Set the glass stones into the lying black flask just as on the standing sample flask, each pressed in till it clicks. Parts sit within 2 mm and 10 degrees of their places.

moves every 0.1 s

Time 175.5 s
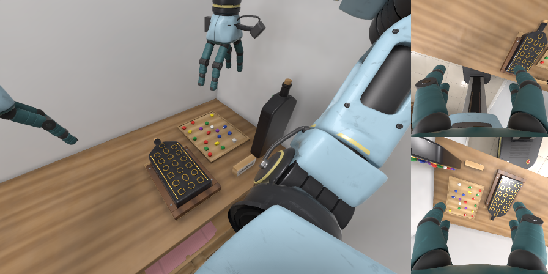C544 R510549364500600500440500420112t519434631i519566631m481566631r481434631e567506314 L425552296500600500560500580112t519566631i519434631m481434631r481566631e416512221 E447544

R500499498 L500499498
B499500504
B498500515
B496500530
R500499498 L500500498 B493500544
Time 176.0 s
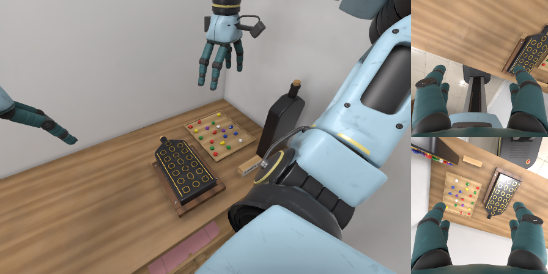C544 R510549364500600500440500420112t519434631i519566631m481566631r481434631e568506313 L425552295500600500560500580112t519566631i519434631m481434631r481566631e416512222 E447544

B491501555
B490501564
B490500570
B489500573
B489500573
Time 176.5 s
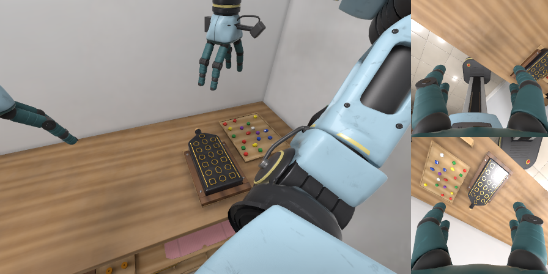C544 R510549364500600500440500420112t519434631i519566631m481566631r481434631e569506313 L425552296500600500560500580112t519566631i519434631m481434631r481566631e416512224 E447544

B490500569
B491500562
B492500552
B494500540
B496500525
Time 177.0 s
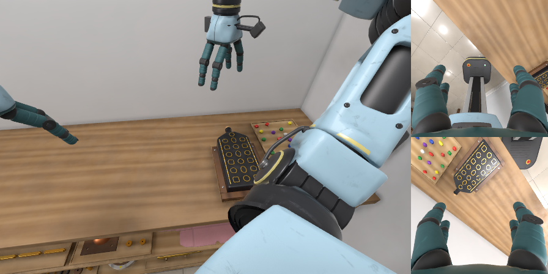C544 R510549364500600500440500420112t519434631i519566631m481566631r481434631e568506314 L425552296500600500560500580112t519566631i519434631m481434631r481566631e416512222 E447544

B498500511
hold
hold
hold
hold
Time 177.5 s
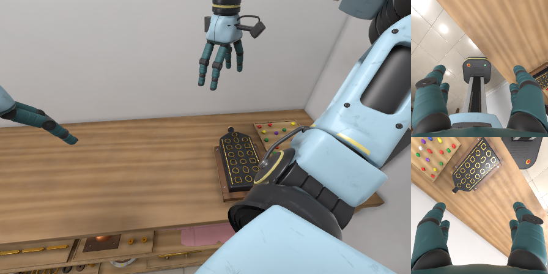C544 R510549364500600500440500420112t519434631i519566631m481566631r481434631e567506314 L425552296500600500560500580112t519566631i519434631m481434631r481566631e416512221 E447544

E498500
E481500
E453501
E426502
E414502
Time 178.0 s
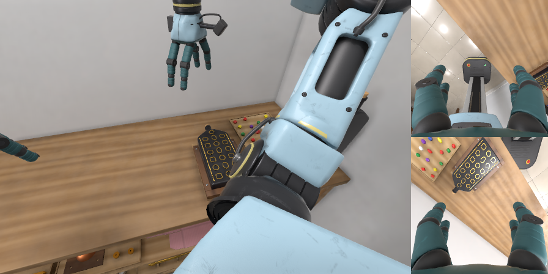C544 R483549364500600500457500410112t519434631i519566631m481566631r481434631e549506326 L413552280500600500543500590112t519566631i519434631m481434631r481566631e420512205 E435544

E425502
E452501
hold
hold
hold
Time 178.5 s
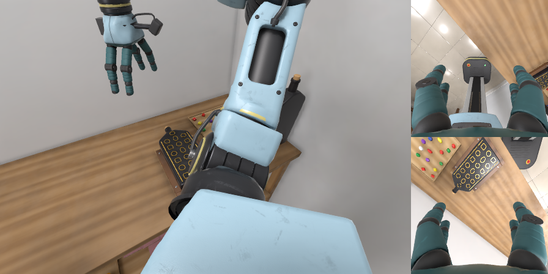C544 R454549357500600500478500403112t519434631i519566631m481566631r481434631e527506335 L405552260500600500522500597112t519566631i519434631m481434631r481566631e427511188 E423544

hold
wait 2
R506507505500498500500t500508500i500492500m500492500r500508500
R511515511500495501500t500512500i500488500m500488500r500512500
R516524518500491501500t500511500
R520529522500487501500t500511499i500489499m500489499r500511499
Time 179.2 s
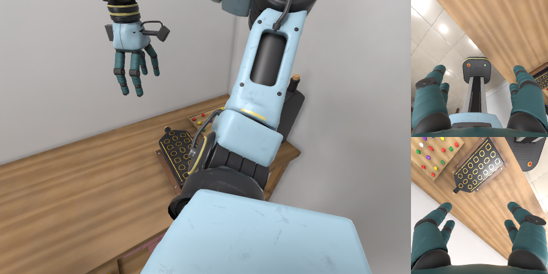C544 R458554361499600500483499401093t519446631i519555631m481555631r481445631e529509337 L405552261500600500522500597112t519566631i519434631m481434631r481566631e427512189 E423544

R521532523500485501500t500511500i500489500m500489500r500511500
R522532524500484502500t500511500i500489500m500489500r500511500
R522533524500483502500t500512500i500488500m500488500r500512500
R523533524500483501500t500512500i500489500m500489500r500511500
R523533524500483501500t500512500i500489500m500489500r500511500
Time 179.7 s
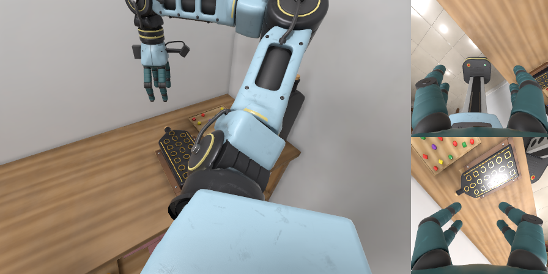C544 R466567371497600498506498400060t519463631i519539631m481539631r481461631e536517339 L405552260500600500522500597112t519566631i519434631m481434631r481566631e427512188 E423544

R523533524500484501500t500512500i500488500m500488500r500512500
R522532525500484501500t500512500i500488500m500488500r500512500
R522533525500484502500t500511500i500488500m500488500r500512500
R523533525500483501500t500505500i500489500m500489500r500511500
R523533524500483502500t500504500i500494500m500494500r500506500
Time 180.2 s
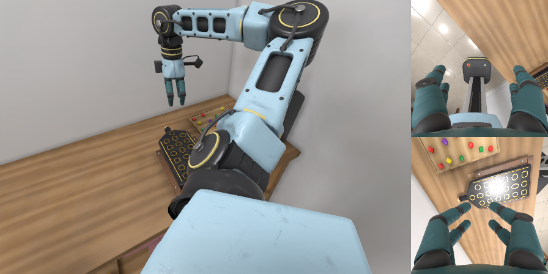C545 R474580381495600496528497404029t519478631i519523631m481523631r481477631e540522340 L404552260500600500522500597112t519566631i519434631m481434631r481566631e427512188 E423544

R523532524500483502500i500498499m500498499r500502499
R523532524500484502500t500507499i500493498m500493498r500507498
R522533525500484501500t500501500i500498500m500498500r500502500
R522533525500484501500
R522533525500483501500
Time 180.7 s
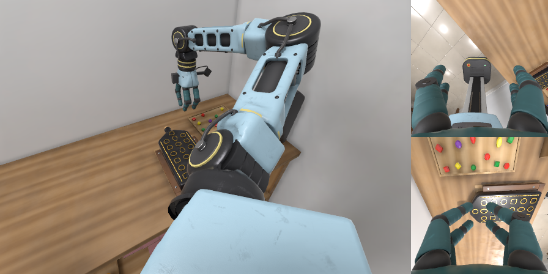C545 R483594391494600493549497413023t519481631i519520631m481520631r481480631e541527342 L404552260500600500522500597112t519566631i519434631m481434631r481566631e427512188 E423544

R523533525500483502500
R523532525501484502500
R523532525501484502500
R522532524501484502500
R522533524500483501500
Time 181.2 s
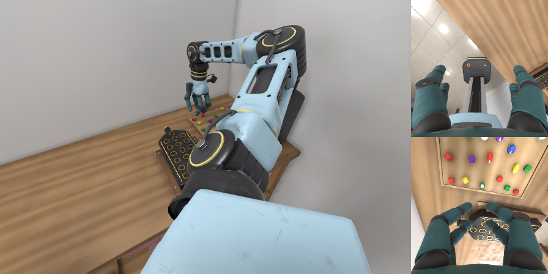C545 R491607401493599491567498426024t519480631i519520631m481520631r481480631e539533345 L404552260500600500522500597112t519566631i519434631m481434631r481566631e427512188 E423544

R522533525500483501500
R522533525500483501500
R522532525500484502500
R522531524501484502500
R520528522501486502500
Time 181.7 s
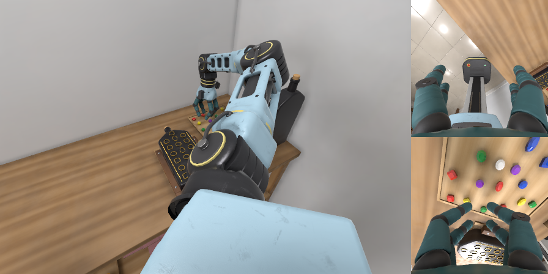C545 R500620411493599488582499443024t519480631i519520631m481520631r481480631e534541350 L404552260500600500522500597112t519566631i519434631m481434631r481566631e427512188 E423544

R516524518501488501500
R510518510
R504513503
R501507499
hold
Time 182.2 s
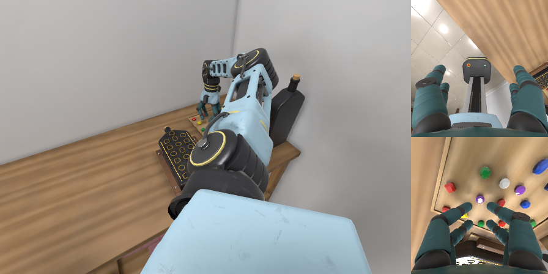C545 R503627415493599488587500450024t519480631i519520631m481520631r481480631e529546352 L404552260500600500522500597112t519566631i519434631m481434631r481566631e427512188 E423544

hold
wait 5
R501499498
R501498497
hold
hold
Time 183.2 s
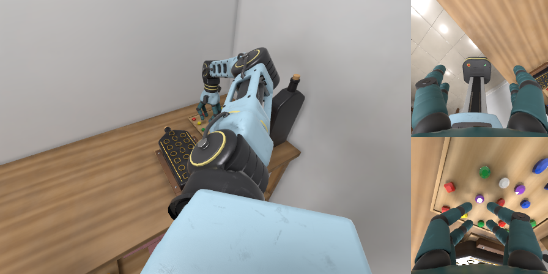C545 R503626414493599488587500450024t519480631i519520631m481520631r481480631e529545352 L404552260500600500522500597112t519566631i519434631m481434631r481566631e427512188 E423544

hold
hold
R501507498500499500500
R501514498
R501517498
R501514498
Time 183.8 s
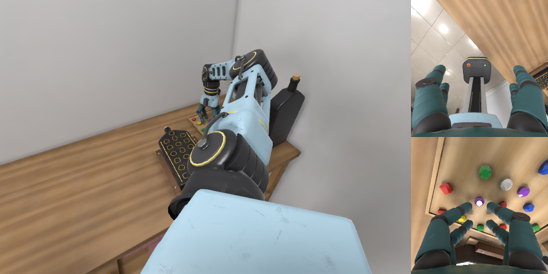C545 R503631414493599488587500451024t519480631i519520631m481520631r481480631e528546353 L404552260500600500522500597112t519566631i519434631m481434631r481566631e427512188 E423544

R501509499
R501505498
hold
hold
hold
Rt500505500i500495500m500494500r500506500
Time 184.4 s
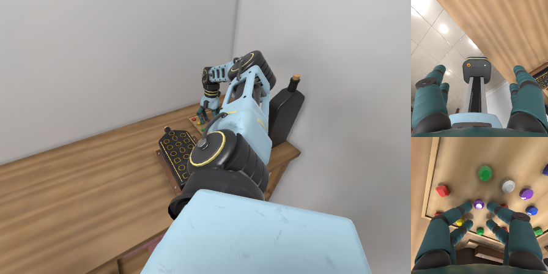C545 R503632414493599488587500451024t519480631i519520631m481520631r481480631e528547353 L404552260500600500522500597112t519566631i519434631m481434631r481566631e427512188 E423544

hold
Rt500505500i500494500
Rt500503498i500495498m500495498r500505498
R500498499t500503498i500495498m500496498r500504498
R500490499t500504499i500494498m500496499r500504499
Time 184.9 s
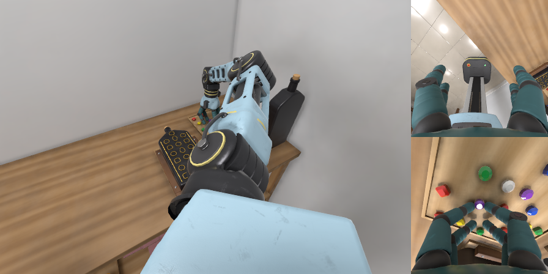C545 R503632414493599488587500451015t519485630i519516631m481513630r481487630e528547353 L404552260500600500522500597112t519566631i519434631m481434631r481566631e427512188 E423544

R500479496i500495499
R499467483500496500500t500503500
R497460468500493500500e532473483
R495459453500489500500
R494463443500487501500
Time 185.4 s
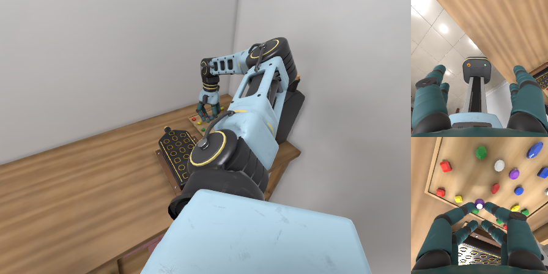C545 R502620405495599488591500458014t519485631i519516631m481511630r481489630e536539348 L404552260500600500522500597112t519566631i519434631m481434631r481566631e427511188 E423544

R493473436499486501500
R492482432499485500500i500496499m500501500r500499500
R492491429498485500500t500502499e525479474
R491495429498485500500
R491498428498486500500
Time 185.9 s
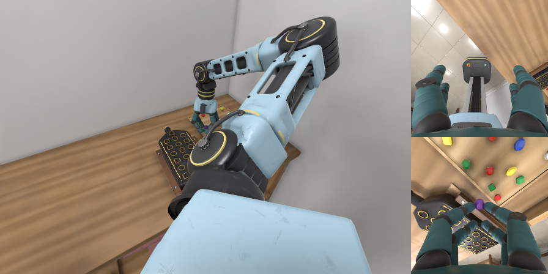C545 R498614379497599488597500476014t519485631i519516631m481511630r481489630e548528337 L404552260500600500522500597112t519566631i519434631m481434631r481566631e427512188 E423544

R491500428499486500500t500503499i500495498m500499500r500501500
R491501427499486500500
R491502429498486501500e511489482
R492504436498487501500e508493486
R494506447498490501500e505495491
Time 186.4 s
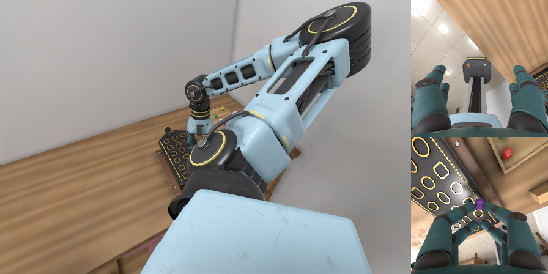C544 R494615353499599487600500495014t519485631i519515631m481510630r481490630e553522329 L404552260500600500522500597112t519566631i519434631m481434631r481566631e427512189 E423544

R496507463499493500500e501498497
R498508477
hold
hold
hold
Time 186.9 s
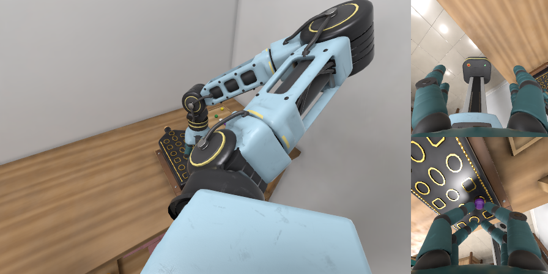C544 R494617345500599487600500499014t519485631i519515631m481510630r481490630e553521328 L404552260500600500522500597112t519566631i519434631m481434631r481566631e427512189 E423544

hold
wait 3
R501502497
R501505496
R501507496
R501507498t500502500i500496499
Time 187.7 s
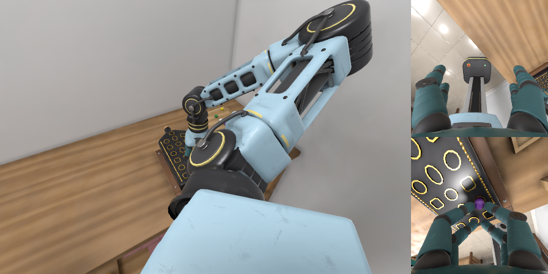C544 R494619345500599486600500499014t519485631i519515631m481510630r481490630e553521329 L404552260500600500522500597112t519566631i519434631m481434631r481566631e427512189 E423544

Rt500501500i500499500
Rt500499500i500501500m500501500r500499500
Rt500497500i500503500m500503500r500497500
R500500498
hold
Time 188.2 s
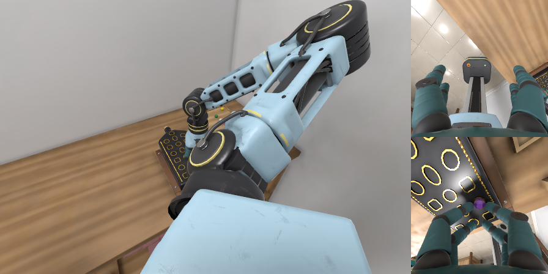C544 R494620345500599486600500499019t519482631i519518631m481513630r481487630e552522330 L404552260500600500522500597112t519566631i519434631m481434631r481566631e427512189 E423544

Rt500500499i500500499m500504501r500496501
Rt500501500i500499500m500504501r500496501
hold
hold
R501493500m500502500r500498500
R502487501t500505500i500495500m500495500r500505500
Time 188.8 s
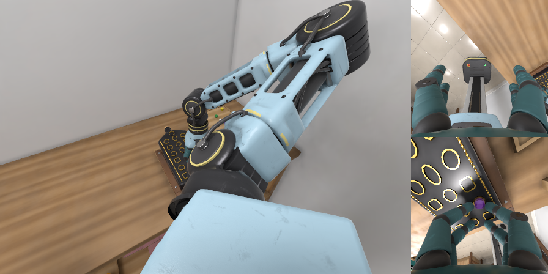C544 R494620345500599486600500499018t519483631i519517631m481517631r481483631e552521330 L404552260500600500522500597112t519566631i519434631m481434631r481566631e427512189 E423544

R502487501m500495500r500505500
Rt500506500i500495500
Rt500506500i500495500m500495500r500505500
Rt500506500i500495500m500495500r500505500
Rt500506500i500495500m500495500r500505500
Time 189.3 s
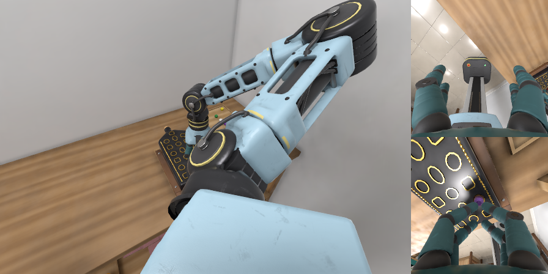C544 R494617345500599486600500499003t519491631i519511631m481510631r481490631e553521328 L404552260500600500522500597112t519566631i519434631m481434631r481566631e427512189 E423544

R500500499t500505500i500495500m500495500r500505500
R500506499t500501500i500499500m500499500r500501500
R501511499t500509496i500487494m500488495r500512495
R501510499t500512494i500482491m500483492r500517492
Rt500508497i500489495m500490496r500510496
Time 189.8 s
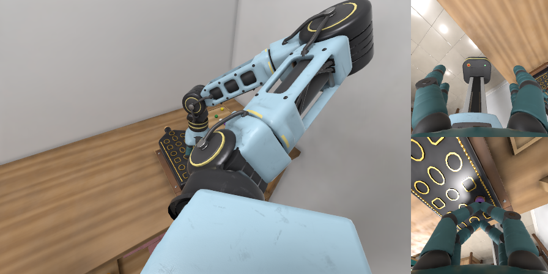C544 R494618346500599487600500499000t519495631i519508631m481506631r481494631e553521329 L404552261500600500522500597112t519566631i519434631m481434631r481566631e427512189 E423544

R502507499499501500500t500507497i500490496m500492496r500508496
hold
hold
R506496504498498500500t500506498i500490496m500493497r500507497
R511487510497496499500t500501499i500495498m500497498r500503498
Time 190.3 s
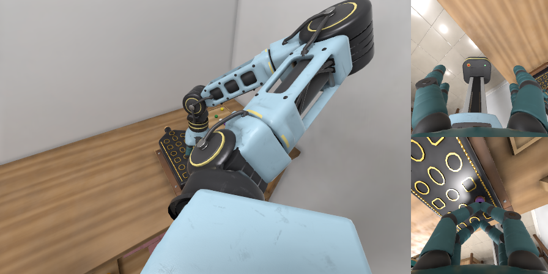C544 R494618346499599487600501499000t518495631i519507631m481506631r481494631e553521329 L404552261500600500522500597112t519566631i519434631m481434631r481566631e427512189 E423544

R523484525496490499500t500493500i500505500m500507500r500493500
R532486538495485499500t500487500i500512500m500513500r500487500e508507496
R539492547494481499500t500487500i500512500e506512503
R542498551493480499500
R543502554493479498500
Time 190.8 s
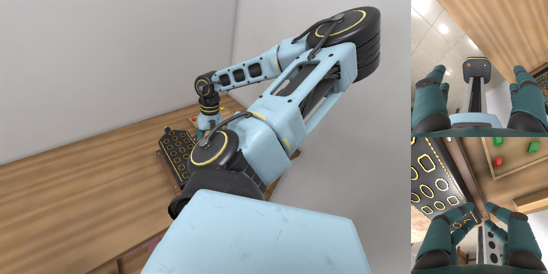C544 R505614360503598481598500518020t518481631i519518631m481518631r481482631e555524328 L404552261500600500522500597112t519566631i519434631m481434631r481566631e427512189 E423544

R543506555494478497500
R543509555495478497500m500501500
R542512555496478497500
R541514554496478496500
R541516554496478496500
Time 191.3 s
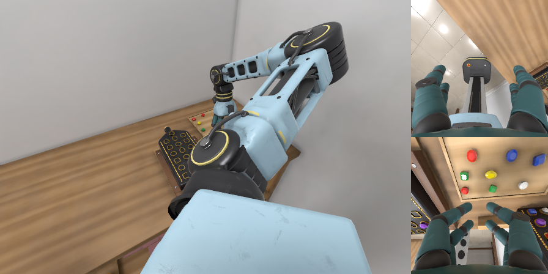C544 R522618381512596474589501545023t518480631i519519631m481519631r481481631e550530336 L404552260500600500522500597112t519566631i519434631m481434631r481566631e427512188 E423544

R541516554496478495500
R540517553496479496500e471533530
R536514548496481496500
R530512539497484497500
R521510524499488497500
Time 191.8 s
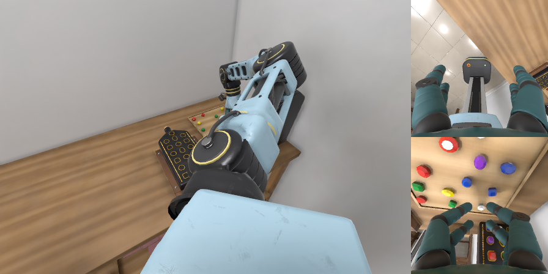C545 R537624401523593472574502567023t518480631i519519631m481519631r481481631e540542347 L404552260500600500522500597112t519566631i519434631m481434631r481566631e427512188 E423544

R514508511
hold
R504502499
hold
hold
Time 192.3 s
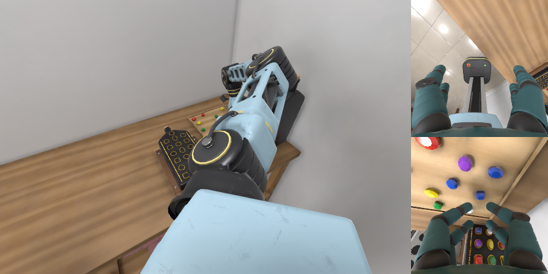C545 R540626404527593474570500571023t518480631i519519631m481519631r481481631e537544349 L404552260500600500522500597112t519566631i519434631m481434631r481566631e427512188 E423544

hold
R500506501500501500500
R500512503
R500515503
R500513502
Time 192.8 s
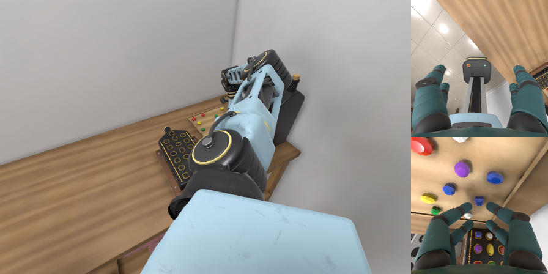C545 R540630405526593473571500571023t518480631i519519631m481519631r481481631e535546350 L404552260500600500522500597112t519566631i519434631m481434631r481566631e427512188 E423544

R500508500
R500505499
hold
hold
hold
Rt500504500i500496500m500496500r500504500
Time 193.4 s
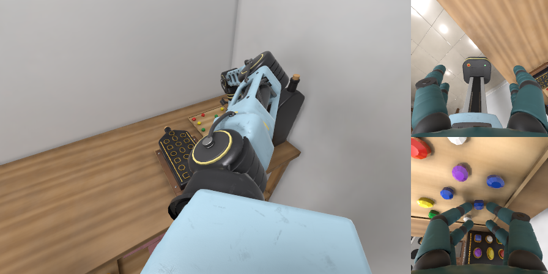C544 R540631405526593473571500571023t518480631i519519631m481519631r481481631e534547351 L404552260500600500522500597112t519566631i519434631m481434631r481566631e427512188 E423544

hold
Rm500496500r500504500
Rt500504500i500496500m500496500r500504500
Rt500502499i500497499m500497499r500503499
Rt500502499i500496499m500496499r500503499
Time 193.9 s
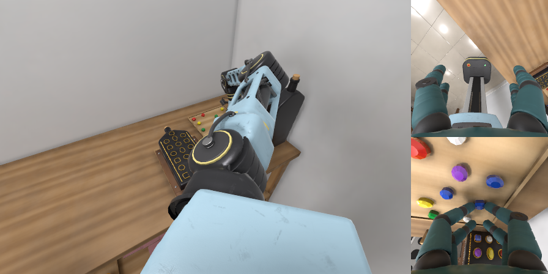C544 R540631405526593474571500571015t518485631i519516631m481514631r481486631e534547351 L404552260500600500522500597112t519566631i519434631m481434631r481566631e427512188 E423544

R500499498t500502499i500496499r500503499
R500490497
R498480494
R490473479500502500500
R479470461500505500500
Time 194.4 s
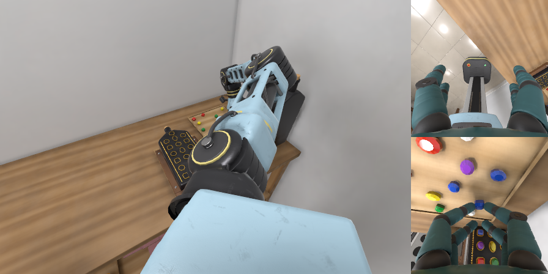C545 R538626402526593473571500570013t518485630i519515631m481512630r481489630e537544349 L404552260500600500522500597112t519566631i519434631m481434631r481566631e427512188 E423544

R470472447500507500500
R466474440500507500500e530470473
R464476437499508501500e526475474
R463478436499508501500e522479475
R463481434499508501500e518481477
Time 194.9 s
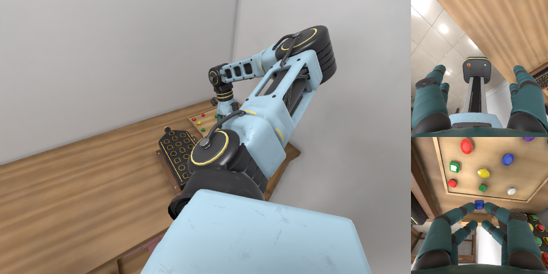C545 R524617379524593472578499563013t518485630i519515631m481512630r481489630e548531339 L404552260500600500522500597112t519566631i519434631m481434631r481566631e427512188 E423544

R463484433499508500500e514484480
R463489433498508500500
R462493432498508501500
R462498433498508501500
R462501434499508501500
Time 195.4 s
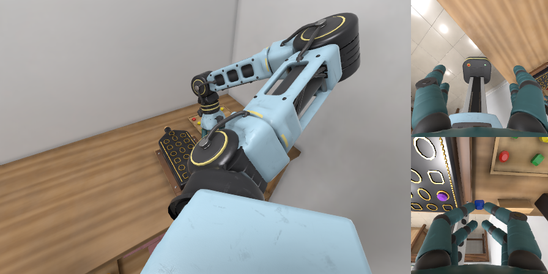C544 R509614354521593470583499555013t518485630i519515631m481512630r481489630e553526332 L404552260500600500522500597112t519566631i519434631m481434631r481566631e427512189 E423544

R465504442499508501500
R470506451499507501500e496504506
R481507466
R491507478
R498505488
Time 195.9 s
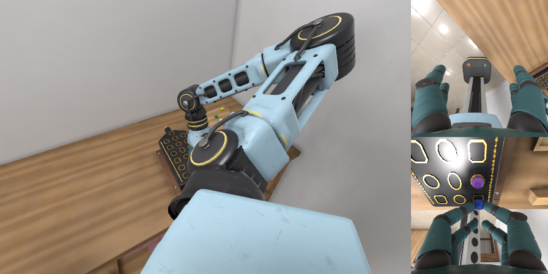C544 R500616339519593468587499550013t518485630i519515631m481512630r481489630e552526333 L404552260500600500522500597112t519566631i519434631m481434631r481566631e427512189 E423544

hold
hold
R500500499499500500500
hold
hold
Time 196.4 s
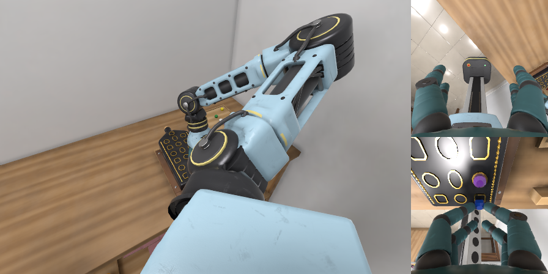C544 R500617338518593467587500549013t518485630i519515631m481512630r481489630e552526333 L404552260500600500522500597112t519566631i519434631m481434631r481566631e427512188 E423544

R501499499
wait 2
R500502500501499500500
R500505501501498500500
R500506501
R501506500
